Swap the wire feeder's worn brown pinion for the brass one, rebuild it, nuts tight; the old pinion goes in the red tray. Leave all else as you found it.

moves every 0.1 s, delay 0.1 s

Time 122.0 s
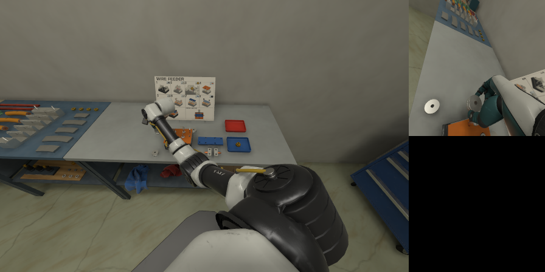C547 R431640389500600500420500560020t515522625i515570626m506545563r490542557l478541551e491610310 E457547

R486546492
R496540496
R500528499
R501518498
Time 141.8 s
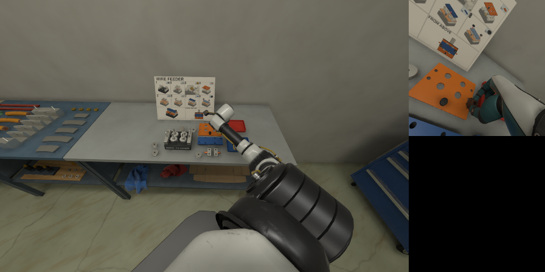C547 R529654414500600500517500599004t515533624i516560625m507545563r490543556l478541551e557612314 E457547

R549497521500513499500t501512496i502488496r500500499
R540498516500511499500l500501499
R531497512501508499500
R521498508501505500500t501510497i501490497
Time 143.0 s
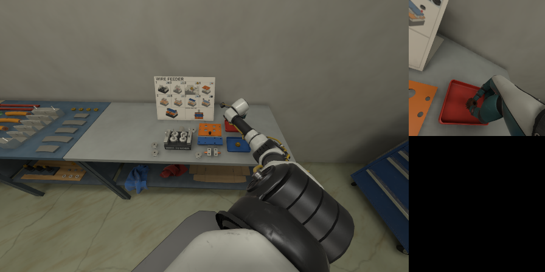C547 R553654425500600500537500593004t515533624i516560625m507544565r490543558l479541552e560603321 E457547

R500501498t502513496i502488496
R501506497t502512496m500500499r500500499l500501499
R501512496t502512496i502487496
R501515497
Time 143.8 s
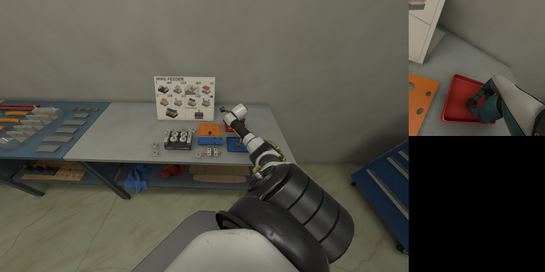C547 R553661424500600500537500593004t515533624i516560625m507545563r490543556l478542551e557606320 E457547

hold
R500499498t501509497i502491497
R500498498t500503499i500497499
R500497498t500499500i500501500
R500495498t500497500i499503500
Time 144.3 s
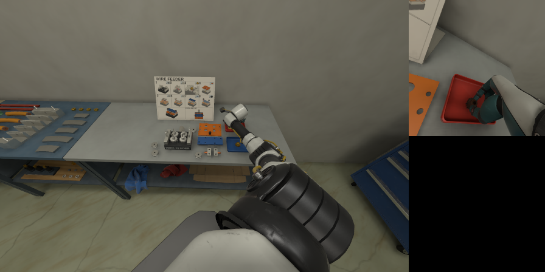C547 R553661424500600500537500593005t515533624i516560625m507545563r490543556l478542551e557606320 E457547

R500490498t500496500i499504500
R500483497500501500500i500503500
R500472490500506500500i500503500m500499503r500499502l500499502
R499466479500512500500m500500504r500499504l500499503
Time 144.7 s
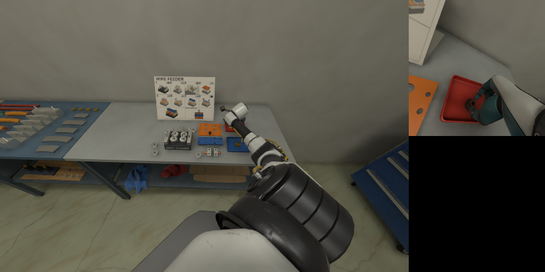C547 R554658424500600500538500593011t515529624i515564626m507545563r490543556l478542551e559605320 E457547

R499470464500521500500m500497505r500497505l501498506
R499480452499528500500m499499506r500499506l500499504
R500495445499533500500m499500504l500500503
R500505444499534500500m500501504r500501503l500500502
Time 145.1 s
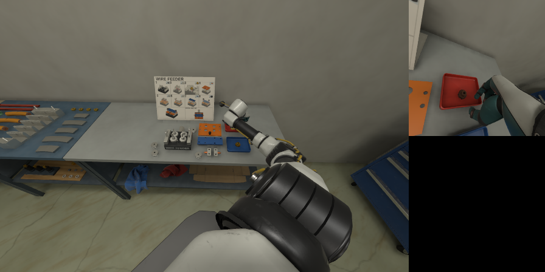C547 R553648411500600501561499579011t515528624i515566626m507542569r490540562l478540556e571601315 E457547

R499508448499532500500m500501503r500500502
R499505456499527500500m500500502r500500502
R499502469499520500500m500500502l501500501
R500500480499513500500
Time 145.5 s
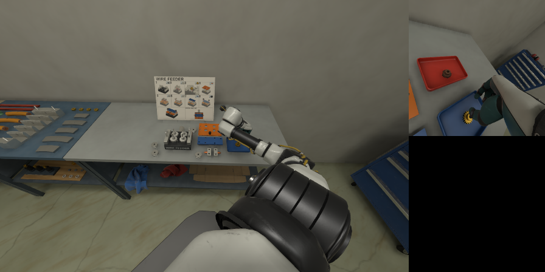C547 R553650391500600501589499546012t515528624i515566626m506543573r490540565l478540558e575603310 E457547

R499499490l500499501
R499499496499502500500l500499501
hold
hold
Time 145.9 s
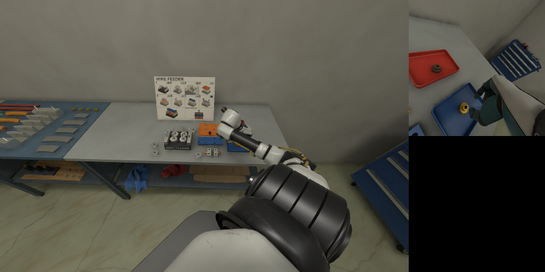C547 R553650385500600501594500535012t515528624i515566626m506543574r490541566l478539559e576604309 E457547

hold
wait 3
R498499500
hold
hold
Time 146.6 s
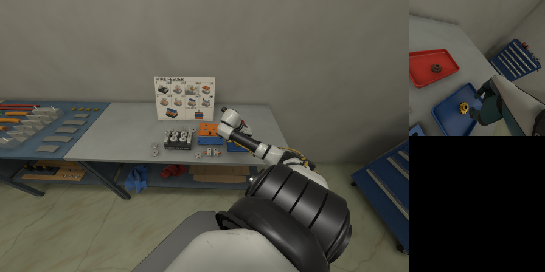C547 R553651385500600500594500535012t515528624i515566626m506543574r490541566l479539560e575604309 E457547

hold
R498504499
R496511500
R496519500
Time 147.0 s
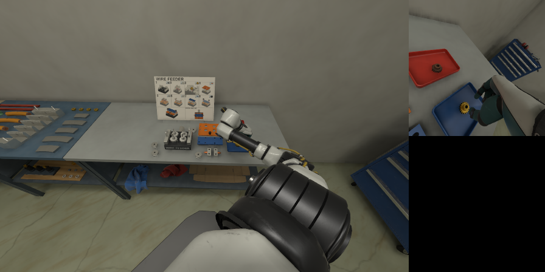C547 R553651385500600500594500535012t515528624i515566626m506543574r490541566l479539560e574606309 E457547

R497523499
R499519499
R499512499
hold
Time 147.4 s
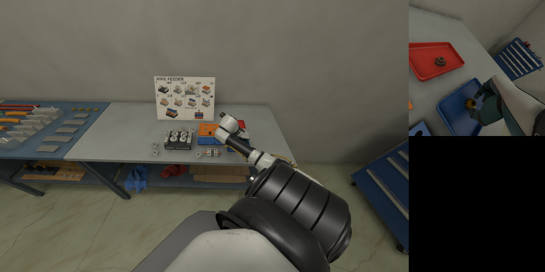C547 R552660385500600500594500535012t515528624i515566626m506543574r490541566l479539560e569612306 E457547

R499500499
hold
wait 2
R501499499
hold
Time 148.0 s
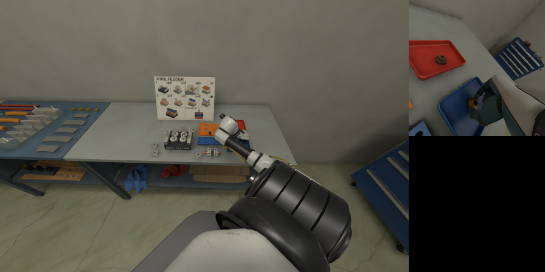C547 R552662386500600500594500535012t515528624i515566626m506543574r490541566l479539560e568613305 E457547

R501498499
hold
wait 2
Rt500504501i500494500
hold
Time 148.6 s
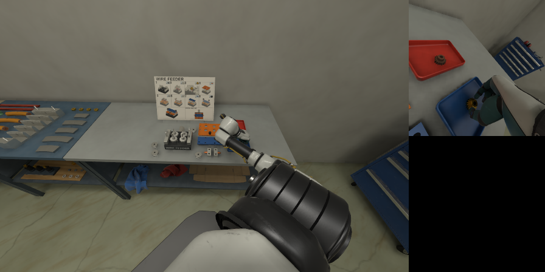C547 R553662385500600500594500535012t515528624i515566626m506543574r490541566l479539560e569612305 E457547

Rt500504500i501494500
Rt500506500i501494500
Rt500504499i500496499
Rt501508497i501492497m500500498r500500498l500500499
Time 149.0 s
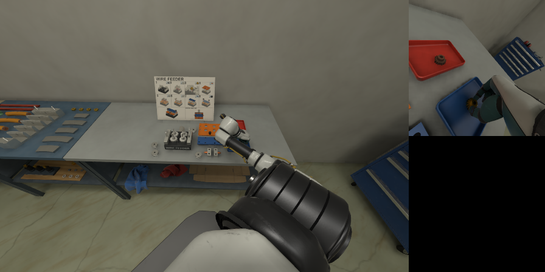C547 R553661385500600500594500535005t515532625i516561626m506543574r490541566l479539560e569612305 E457547

Rt501513495i502488495m500500497r500500497l501500497
Rt501514495i502487495m500500497
R497495499500499500500m500500497r500500497l501501497
R492487499500496500500t501513496m500500497r500500497
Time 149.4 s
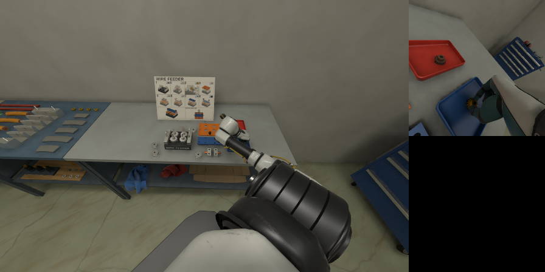C547 R553662385500600500594500535003t515533624i516559625m507543571r490541563l479539557e568612305 E457547

R484476499500492500500m500500497l500500498
R473464499500487500500m500500497r500500497l500500498
R461457499500481500500
R450454499500475500500m500500497r500501497l500501498
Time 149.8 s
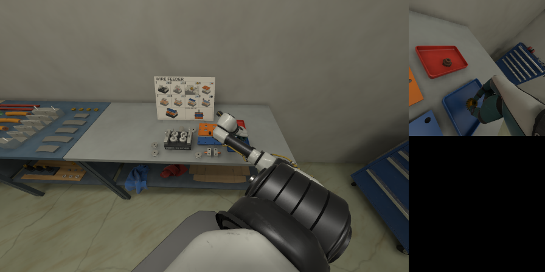C547 R546653385500600500589500545004t515533624i516559625m507544568r491540560l479540554e569611306 E457547

R443461498500471500500
R439473499500469500500m500500497r499501498l500501498
R438485499500469500500
R437493499500468500500
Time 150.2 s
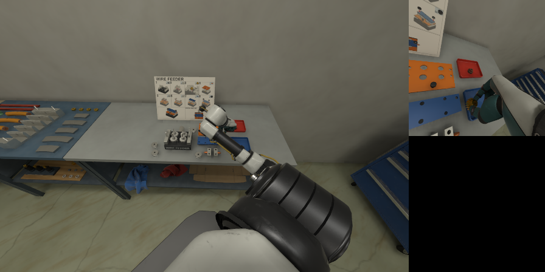C547 R524638385500600500565500576004t515533624i516559625m507544565r490541557l479541552e557617307 E457547

R437497498500468500500m500501499r500501499l500501499
R437499498500468500500
R438499498501468500500
R438498498501468500500
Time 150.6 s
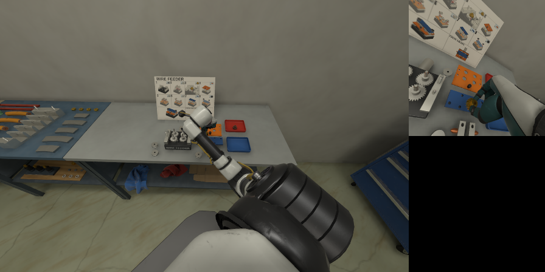C547 R499636385500600499525501597004t515533624i516559625m507545563r490542556l478542551e534625303 E457547

R440498498500469500500
R444498498500471501500
R452499498500475501500
R461499498501479501500
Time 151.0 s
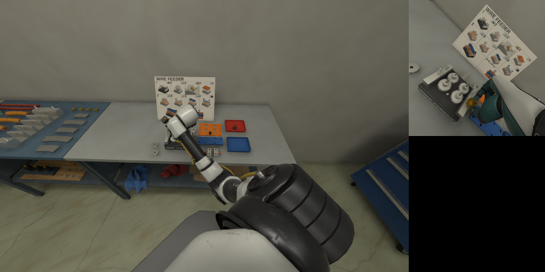C547 R474636384501600500481501598004t515533624i516559625m507545563r490542556l478542551e517625301 E457547

R472499498500485501500
R483499498500491501500
R491497499500495500500
R497498498500498500500
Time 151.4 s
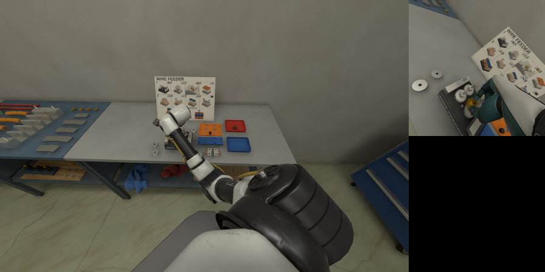C547 R461636384500600500459500591004t515533624i516559625m507545563r490542556l478542551e510623302 E457547

R499498498
hold
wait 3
R501498498
hold
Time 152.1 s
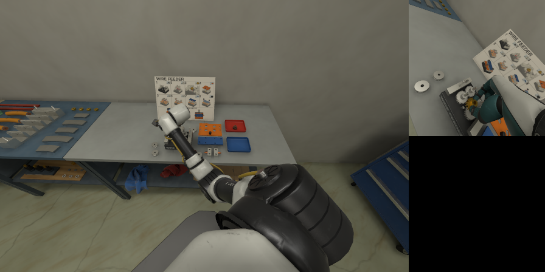C547 R460636384500600500457500590004t515533624i516559625m507545563r490542556l478542551e509623302 E457547

hold
hold
R501503498
R501509498
R500515498
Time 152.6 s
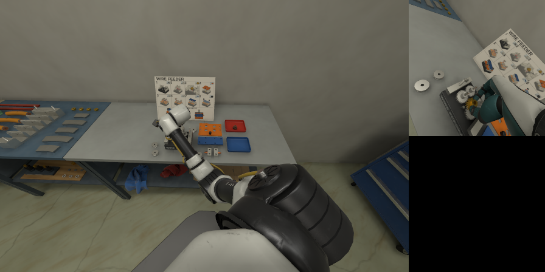C547 R461638384500600500457500590004t515533624i516559625m507545563r490542556l478542551e509623302 E457547

R499517499
R500518498
R500518498
R500517498
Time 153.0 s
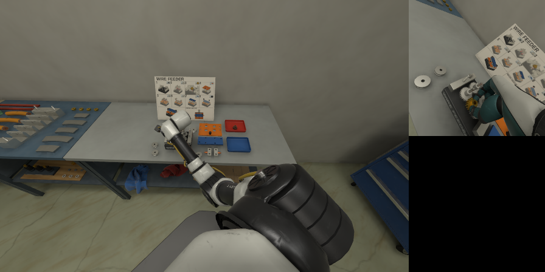C547 R461646384500600500457500591004t515533624i516559625m507545563r490542556l478542551e511625299 E457547

R500516499
R500512499
R500508498
hold
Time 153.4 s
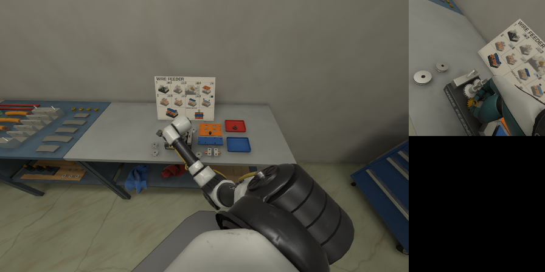C547 R461652384500600500457500590004t515533624i516560625m507545563r490542556l478542551e512626297 E457547

R500500498
hold
hold
R500498498t502509498i502490497r500501500
R500496498t501503499i501497499r500501500
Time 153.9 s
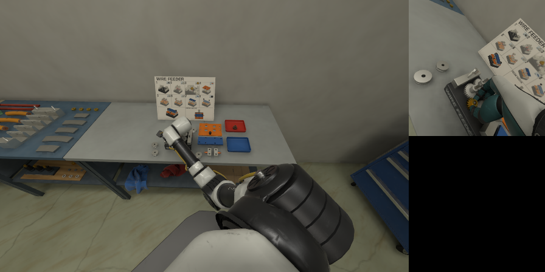C547 R461653384500600500457500591004t515533624i516560625m507545563r490542556l478542551e512626297 E457547

Rt500499500i500501500r500499500
R500494499t499496500i499502500r500499500
R500488499t499496500i499503500
R502481500501500500500t500497500
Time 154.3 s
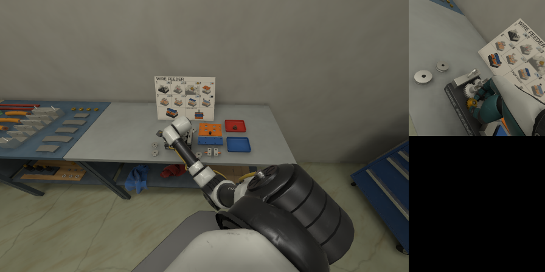C547 R461652384500600500457500591008t515531624i515563626m507545563r490542556l478542551e512626297 E457547

R510470504502503500500i500502500m500500502r500500502l500499501
R520462509503506500500t500499500m500499505r500499504l500498504
R534466516504509500500i500501500m500499504r500497504l501497504
R544478521505512500500m499499507r500499506l501499505
